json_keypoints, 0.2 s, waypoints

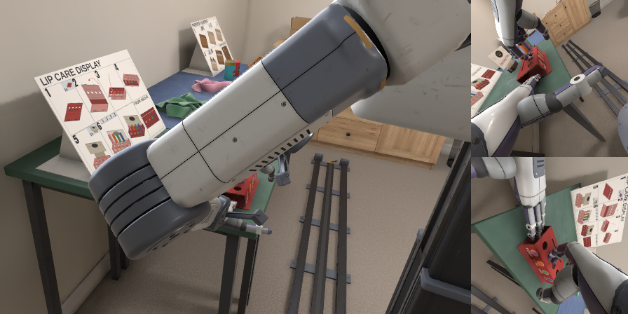R 322 -193 860, -5 -59 -81, 96 18 -20, 60, tips 15 9 125, 24 85 126, 7 85 125, -10 40 66, -21 39 59. L 344 -27 765, -1 -12 -99, -25 96 -12, 96, tips 123 -21 42, 33 -149 88, 10 -162 89, -13 -152 87, -38 -123 84. Base. Camera 113 626 1350, 28 -84 -46, -93 -36 10
{"right": {"points": [328.3, -122.1, 957.2, 283.0, -199.9, 868.3, 360.4, -185.4, 852.5], "thumb": [15.1, 9.4, 124.6], "index": [23.9, 84.7, 125.7], "middle": [6.5, 84.6, 125.1], "ring": [-9.6, 40.0, 66.3], "little": [-21.1, 39.3, 59.4]}, "left": {"points": [344.7, -12.2, 883.7, 329.5, 29.0, 757.9, 358.3, -82.5, 771.3], "thumb": [122.8, -21.2, 42.0], "index": [32.6, -149.1, 88.4], "middle": [9.9, -162.5, 88.9], "ring": [-12.6, -152.2, 87.2], "little": [-37.8, -123.5, 84.3]}, "base": [0.0, 0.0, 0.000]}

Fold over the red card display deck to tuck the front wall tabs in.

{"right": {"points": [329.4, -123.2, 956.1, 284.2, -200.9, 867.2, 360.7, -186.5, 851.3], "thumb": [15.1, 8.9, 124.5], "index": [23.7, 79.6, 125.6], "middle": [7.1, 87.4, 125.5], "ring": [-9.7, 40.1, 65.7], "little": [-21.3, 39.7, 59.0]}, "left": {"points": [343.1, -16.7, 867.4, 323.6, 37.2, 747.1, 352.4, -75.1, 748.0], "thumb": [123.1, -20.8, 42.7], "index": [22.9, -141.1, 99.5], "middle": [0.1, -153.5, 102.0], "ring": [-21.9, -142.1, 99.2], "little": [-39.1, -123.3, 84.5]}, "base": [0.0, -0.1, 0.000]}
